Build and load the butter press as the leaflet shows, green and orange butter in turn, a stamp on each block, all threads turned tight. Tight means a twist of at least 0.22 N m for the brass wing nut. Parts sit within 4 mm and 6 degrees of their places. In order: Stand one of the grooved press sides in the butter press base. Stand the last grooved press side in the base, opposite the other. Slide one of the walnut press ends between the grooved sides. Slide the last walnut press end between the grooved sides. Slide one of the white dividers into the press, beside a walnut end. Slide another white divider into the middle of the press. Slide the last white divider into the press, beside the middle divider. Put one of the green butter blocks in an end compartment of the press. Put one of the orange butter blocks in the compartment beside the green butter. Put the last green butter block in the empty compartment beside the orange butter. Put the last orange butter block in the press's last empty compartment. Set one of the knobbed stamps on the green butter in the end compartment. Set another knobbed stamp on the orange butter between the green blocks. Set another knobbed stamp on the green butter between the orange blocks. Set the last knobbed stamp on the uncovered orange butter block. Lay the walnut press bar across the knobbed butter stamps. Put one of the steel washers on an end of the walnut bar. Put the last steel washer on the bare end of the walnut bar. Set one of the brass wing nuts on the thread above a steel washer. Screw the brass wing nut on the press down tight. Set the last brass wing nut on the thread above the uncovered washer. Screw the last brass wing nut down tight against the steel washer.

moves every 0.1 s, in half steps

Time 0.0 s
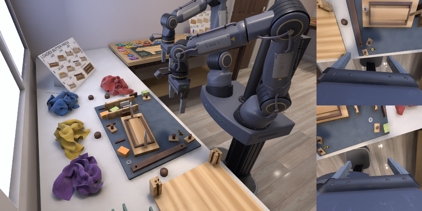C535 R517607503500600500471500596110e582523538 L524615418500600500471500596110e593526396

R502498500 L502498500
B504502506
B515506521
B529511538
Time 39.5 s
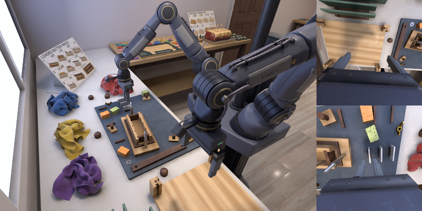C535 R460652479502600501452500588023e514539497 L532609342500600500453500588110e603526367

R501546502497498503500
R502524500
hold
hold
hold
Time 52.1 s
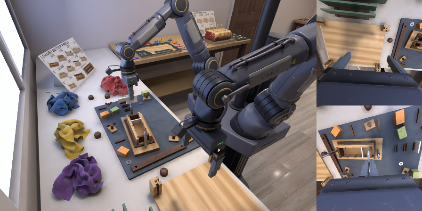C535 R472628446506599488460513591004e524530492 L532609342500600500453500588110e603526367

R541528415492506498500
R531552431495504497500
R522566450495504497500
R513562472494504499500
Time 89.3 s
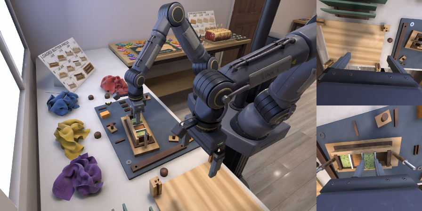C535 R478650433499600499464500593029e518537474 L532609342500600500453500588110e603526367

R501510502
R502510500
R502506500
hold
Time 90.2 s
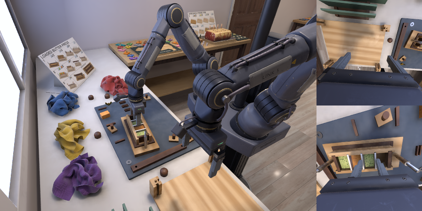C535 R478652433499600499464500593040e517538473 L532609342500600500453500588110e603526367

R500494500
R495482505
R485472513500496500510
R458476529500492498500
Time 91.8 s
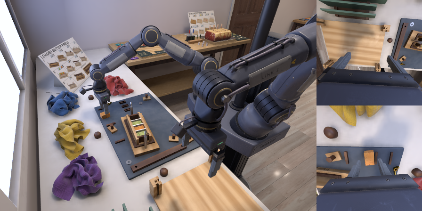C535 R430659463501600500442500582050e495562486 L532609342500600500453500588110e603526367

hold
hold
hold
hold
R502510499
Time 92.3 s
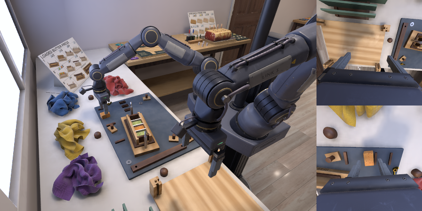C535 R429659463500600500442500581050e494562486 L532609342500600500453500588110e603526367

R502520499
R502522500
R502518500500500502500
R502510500
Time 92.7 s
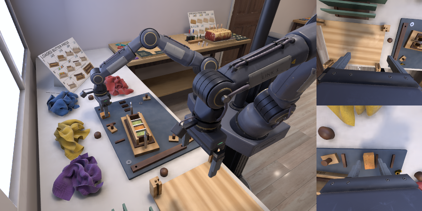C535 R430664463500600500442500581050e493565486 L532609342500600500453500588110e603526367

hold
hold
R502498500500500500476
hold
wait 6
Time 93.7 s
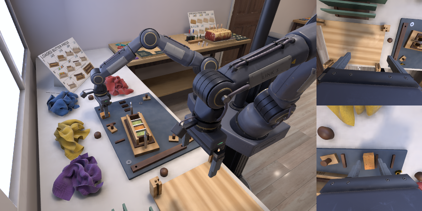C535 R429664463500600500442500581045e493565486 L532609342500600500453500588110e603526367

hold
hold
hold
hold
R502488500
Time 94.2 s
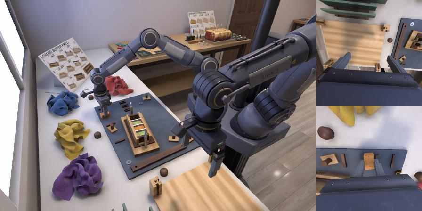C535 R429664463500600500442500581029e493565486 L532609342500600500453500588110e603526367

R504468501
R514446495500502500500
R532426487498506500500
R553420478498510500500
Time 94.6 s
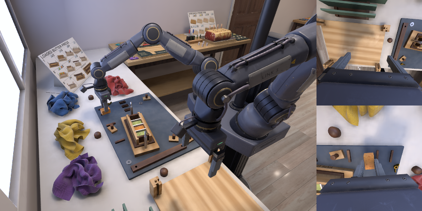C535 R433653462500600499444501583029e498557487 L532609342500600500453500588110e603526367

R567426471499510498500
R576434465499510498500
R581440464499510498500
R583444464498510500500
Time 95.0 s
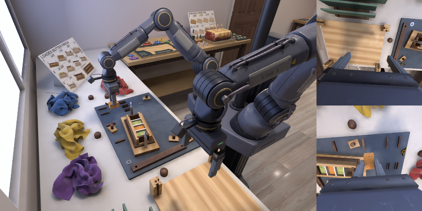C535 R448639455501600498450502587029e509542487 L532609342500600500453500588110e603526367

R584446465498510500500
R585460463499510498500
R590482460499510498500
R576518467499510498500
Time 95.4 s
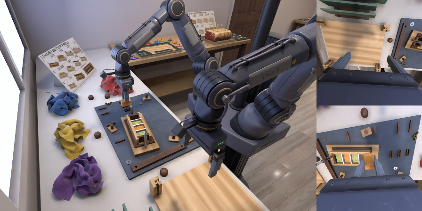C535 R467631446501600497457503590029e521533488 L532609342500600500453500588110e603526367

R555556476497510497500
R531572489499508498500
R514558495498506500500
R506536499e482516496
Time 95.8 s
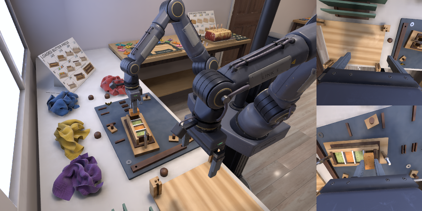C535 R474643442502600495463505593029e519534485 L532609342500600500453500588110e603526367

hold
hold
hold
R500498500
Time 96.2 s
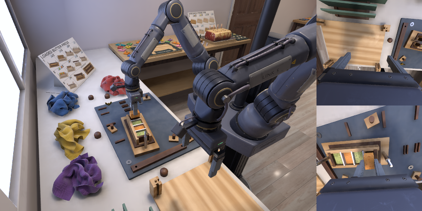C535 R475645443502600495463505593029e518535485 L532609342500600500453500588110e603527367

R500502500
R502506500
R502508500500502502500
R500508500
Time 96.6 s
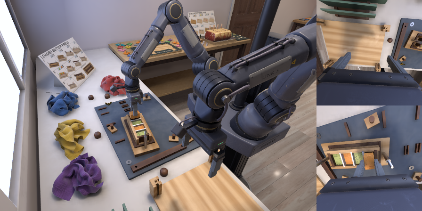C535 R475647442501600495464505593029e518536485 L532609342500600500453500588110e603527367

R502506500
R501504502504500501500
R502504500507500504500
R502506499507500504500
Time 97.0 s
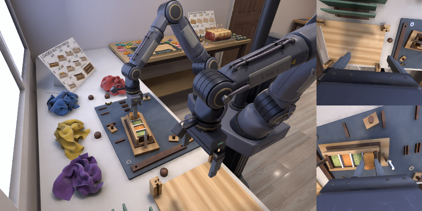C535 R474648442500600497464502593029e517536483 L532609342500600500453500588110e603527367

R502508500
R501510502
R501510502
R502510500
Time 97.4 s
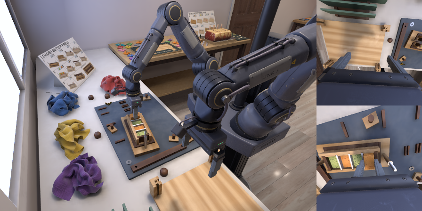C535 R475650442499600499464500593029e517537481 L532609342500600500453500588110e603527367

R502510500
R502508500
R502504500
hold
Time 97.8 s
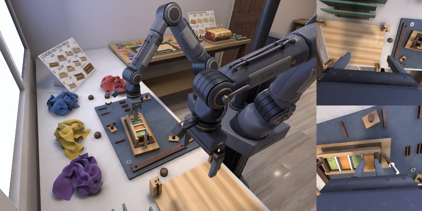C535 R475652442499600499464500593029e516538480 L532609342500600500453500588110e603527367

hold
R501498502500500500511
hold
hold
hold
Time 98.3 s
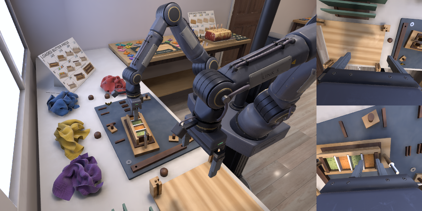C535 R475652442499600499464500593040e516538480 L532609342500600500453500588110e603527367

hold
R504490499
R509474496500500500494
R530470487500502500500
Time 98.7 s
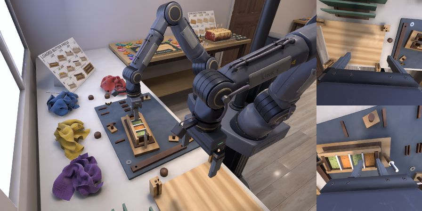C535 R475650442499600499464500593040e517536481 L532609342500600500453500588110e603527367

R560480473500506500500
R579492463500508500500
R585502461500510500500
R588510459500510500500
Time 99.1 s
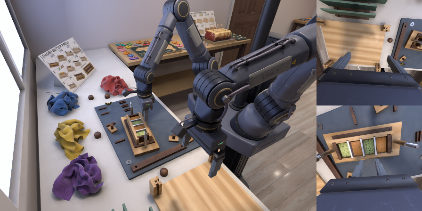C535 R491648434499600499470500595034e524532477 L532609342500600500453500588110e603527367

R587512461500508498500
R587514461500508498500
R587516461500508500500
R583516462500508500500
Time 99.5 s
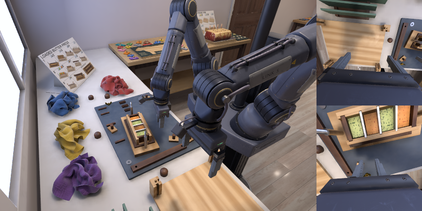C535 R510651425499600500476500597034e531530468 L532609342500600500453500588110e603527367

R581518464500508498500
R567520471499506498500
R543520482498504500500
R525514491
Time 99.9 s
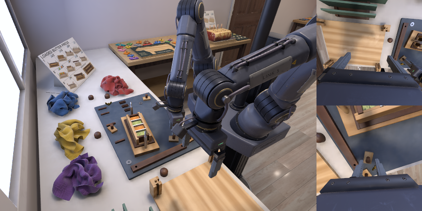C535 R523656419500600500481500598034e536531459 L532609342500600500453500588110e603527367

R509506498500502500500
hold
hold
R501500502
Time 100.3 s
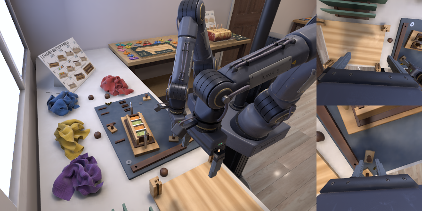C535 R524657418500600500482500598034e536531458 L532609342500600500453500588110e603527367

R501516502
R501532502
R500534500
R500528500
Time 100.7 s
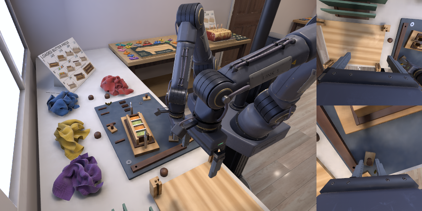C535 R525663418500600500481500598034e535534453 L532609342500600500453500588110e603527367

R501514502
hold
R501500502
R500500502500500500466
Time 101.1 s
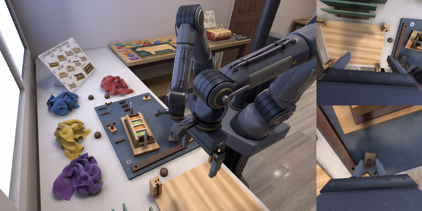C535 R525664418500600500481500598034e535535452 L532609342500600500453500588110e603527367

hold
hold
hold
hold
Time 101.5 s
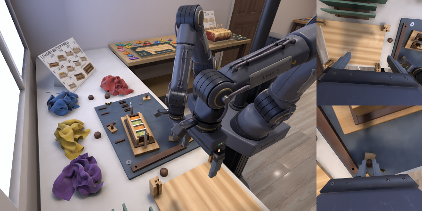C535 R524664418500600500481500598016e534536452 L532609342500600500453500588110e603527367

hold
R501496502
R500480502498496500500
R496460501498492500500
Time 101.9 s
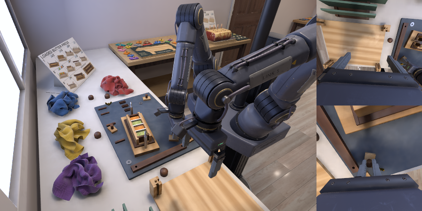C535 R524661418500600500479500598016e534535453 L532609342500600500453500588110e603527367

R478440499498486500500
R458430496498480500500
R435436495498476500500
R419450493496474499500
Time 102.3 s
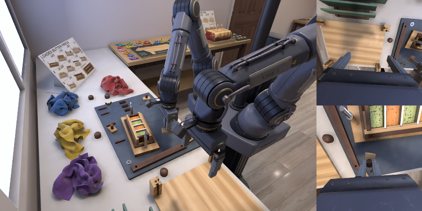C535 R513648417500600498464502593016e532530466 L532609342500600500453500588110e603527367

R409464493496474499500
R405474492498474500500
R410484491498476501500
R415494492496478501500
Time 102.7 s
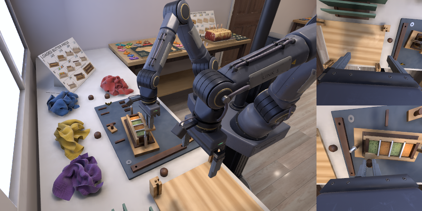C535 R493643415502600496447504585016e523534470 L532609342500600500453500588110e603527367

R439508496498482500500
R466518498498488500500
R488514499
R498504501
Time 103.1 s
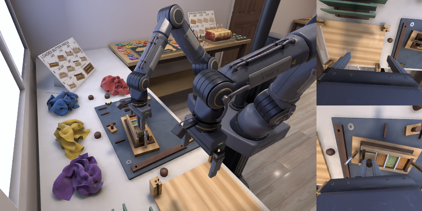C535 R485646414502600495441506580016e517539470 L532609342500600500453500588110e603527367

hold
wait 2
R502504500
R502508500500498500500
R501510502
